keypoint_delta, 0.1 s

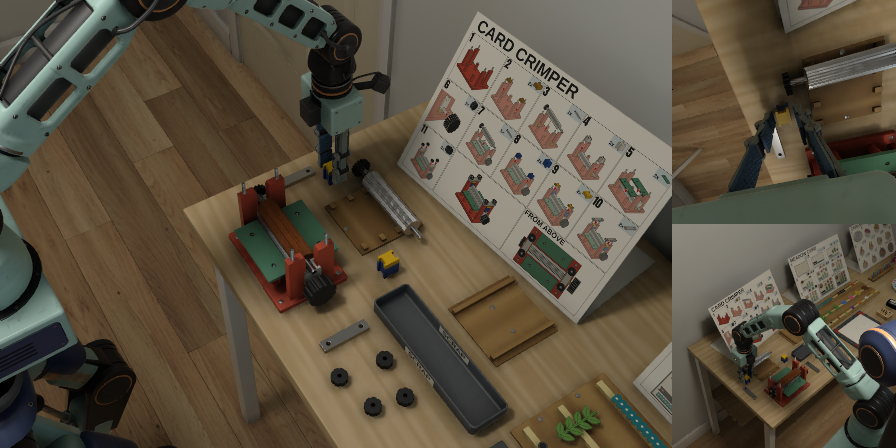R -1 1065 975, 0 100 1, 53 0 -85, 35. Base. Camera 1104, 0 78 62, 100 -1 0

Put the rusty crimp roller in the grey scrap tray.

R500486500 B500500500
